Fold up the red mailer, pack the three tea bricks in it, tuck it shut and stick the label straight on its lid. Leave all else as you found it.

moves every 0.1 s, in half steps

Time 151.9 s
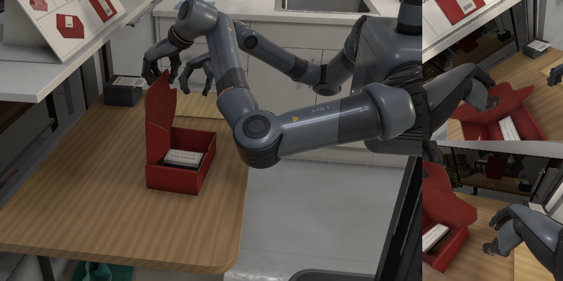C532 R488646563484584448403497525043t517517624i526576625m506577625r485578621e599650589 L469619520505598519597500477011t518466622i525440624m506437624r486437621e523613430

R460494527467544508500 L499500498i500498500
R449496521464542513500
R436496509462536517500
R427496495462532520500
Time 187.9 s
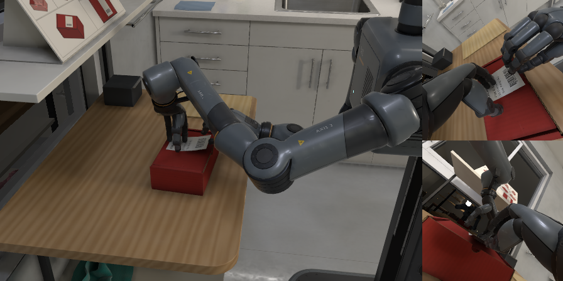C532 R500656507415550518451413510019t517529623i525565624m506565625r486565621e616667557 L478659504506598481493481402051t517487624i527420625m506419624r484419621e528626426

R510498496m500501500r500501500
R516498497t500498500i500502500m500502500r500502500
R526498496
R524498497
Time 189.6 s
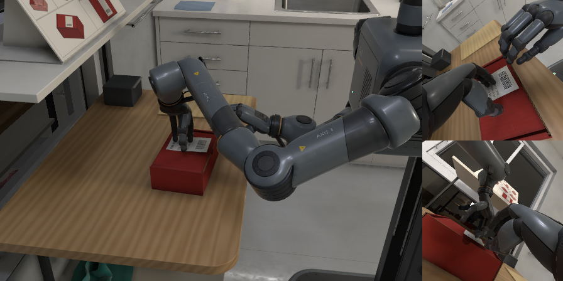C532 R507655511416552513448415507026t517526623i525568624m506568625r485569621e626663568 L482658503507598480493481402055t517487624i527419625m506413626r484419621e530628421

R524486594500472484500i500502500m500502500r500502500 L529520496m500498501
R510486593501474483500t500497500i500503500m500503500r500503500e534412608 L510524496m500501501
R496488592501476480500t500497500e519404600 L508518493m500502500
R485488595503476479500t500497500i500503500m500503500r500503500e508394591 L531506486m500503500
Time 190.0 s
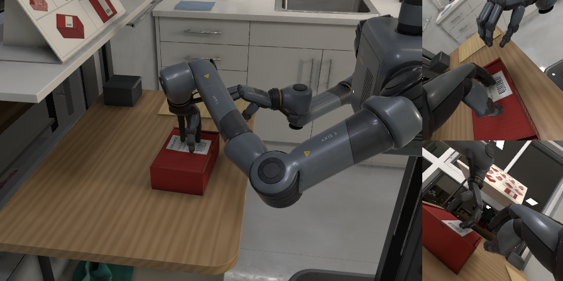C532 R511652534424564493436423494034t517522623i526572624m506572625r485573621e634644592 L488659503505598481493482402055t517487624i527419625m506412626r484419621e531630419

R483486592503478479500t500497500e499390578 L554496482m500504500
R481482591504480480500t500497500i500503500m500503500r500503500e495390563 L542504487m500504500
R482482585504482480500e491400548 L517516493m500504499
R487490554502490487500 L504516499m500503499
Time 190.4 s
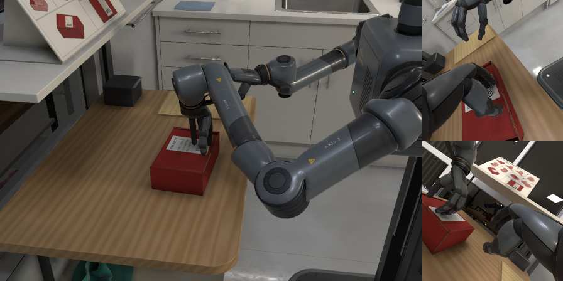C532 R508649551435574484428433482040t517519623i526575625m506575625r485575621e634620606 L496659500506598480493480402053t517487624i527419625m506416626r484419621e534633415

R493498519 Lm500502500
L500510494
hold
hold
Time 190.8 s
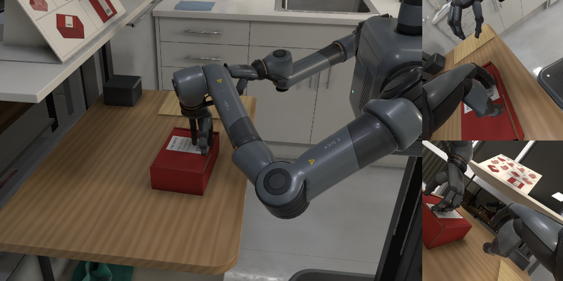C532 R507648555438576483426436480041t517518623i526576625m506576625r485576621e633618607 L496660501506598480493481402051t517487624i527419625m506419624r484419621e534633415

hold
hold
hold
hold
R500500497
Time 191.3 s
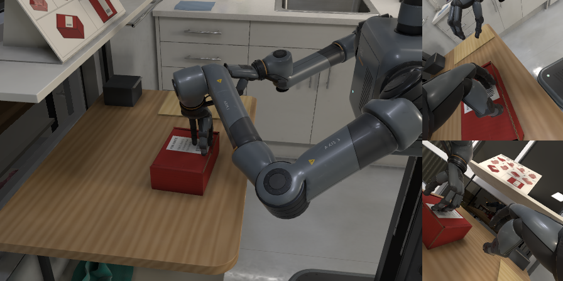C532 R507648555438576483426435480041t517518623i526576625m506576625r485576621e633618607 L496660501506598480493481402051t517487624i527419625m506419624r484419621e534633415

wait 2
Lm500499502
hold
L497494487497498497500t500501500i500499500m500498502r500499500
L493466474499494498500
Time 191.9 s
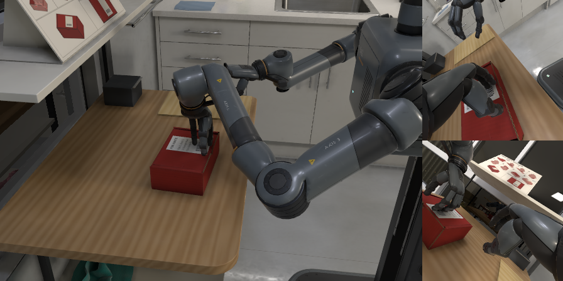C532 R507648555438576483426435480041t517518623i526576625m506576625r485576621e633618607 L496660501506598480493481402052t517487624i527419625m506419625r484419621e534633414

L486450459503488503500t500504500i500496500m500496500r500497500
L481454445505482506500t500503500i500497500m500498499
L480466435507478505500t500505500i500496500m500497499r500496500
L476472433507478505500i500497500m500498499r500497500
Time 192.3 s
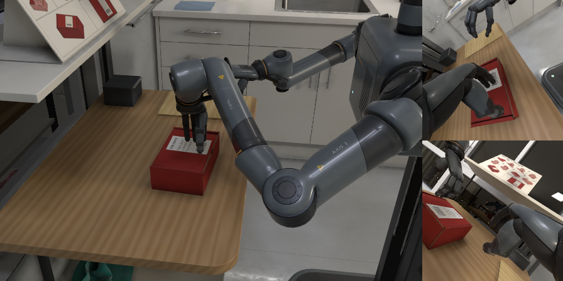C532 R507648555438576483426435480041t517518623i526576625m506576625r485576621e633618607 L492650489506599484506484401059t517491624i527416625m506415625r484415621e536631405

L472472432507478505500t500505500i500496500m500496500r500495500
L472470432507478505500t500503500i500497500m500497500
L470468430507478508500t500504500i500495500m500495500r500495500
L472470432507480508500t500503500m500497500r500497500
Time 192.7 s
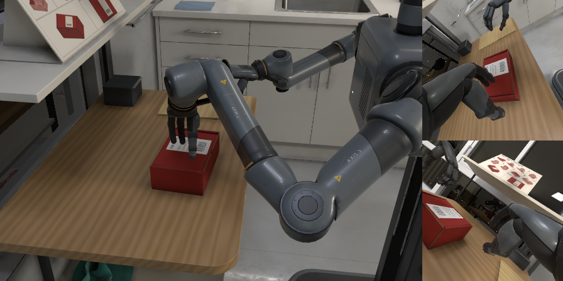C532 R507648555438576483426436480041t517518623i526576625m506576625r485576621e633618607 L487644476504599490521489403067t517495624i527412625m506411625r484411621e542630395

L477476446505484503500i500498500
L489488475
L497500497500498500500
hold
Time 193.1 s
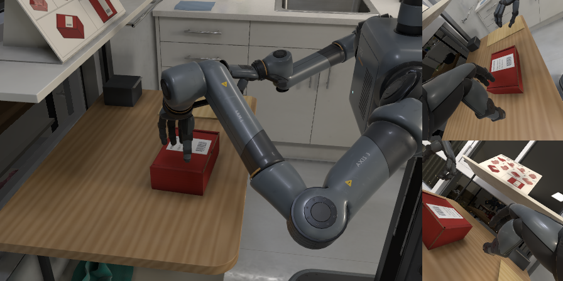C532 R507648555438576483426436480041t517518623i526576625m506576625r485576621e633618607 L483641467502600494530493405072t517498624i528409625m506409625r483409621e544630391

L500500500
hold
hold
L499498498
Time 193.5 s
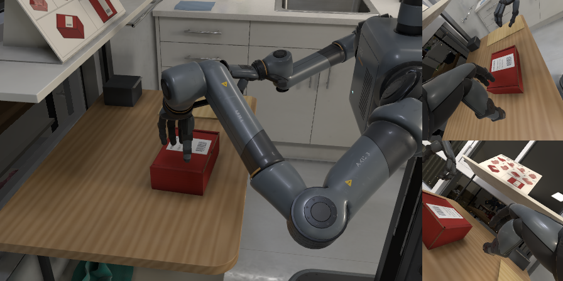C532 R507648555438576483426435480041t517518623i526576625m506576625r485576621e633618607 L483641467502600494530493405072t517498624i528409625m506409625r483409621e544630391

hold
hold
L502500499
hold
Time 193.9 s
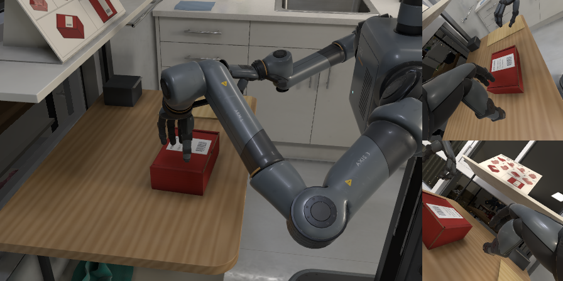C532 R507648555438576483426435480041t517518623i526576625m506576625r485576621e633618607 L483640467502600494530493405072t517498624i528409625m506409625r483409621e544630391

hold
hold
hold
hold
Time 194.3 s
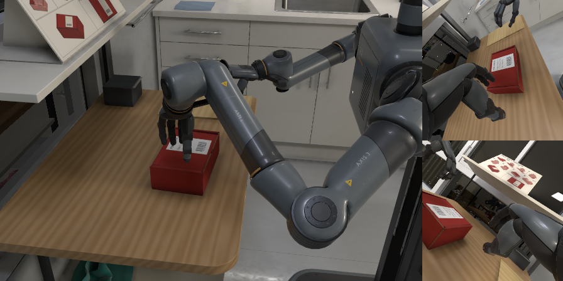C532 R507648555438576483426436480041t517518623i526576625m506576625r485576621e633618607 L483640467502600494530493405072t517498624i528409625m506409625r483409621e544630391

done
